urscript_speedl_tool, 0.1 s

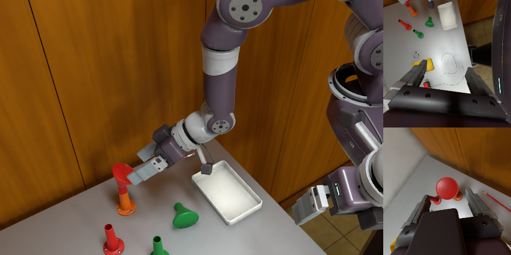R -119 715 601, -78 61 -11, 10 30 95, 89. L 206 498 333, -15 94 31, 98 11 15, 94. Camera 872, 0 70 71, 100 0 0

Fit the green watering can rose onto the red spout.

speedl(in_tool([-0.119, -0.017, -0.068, -0.59, -0.31, 0.78]), a=5) # right
rq_move(14) # right
speedl(in_tool([0.000, 0.000, 0.000, 0.00, 0.00, 0.00]), a=5) # left
rq_move(0) # left
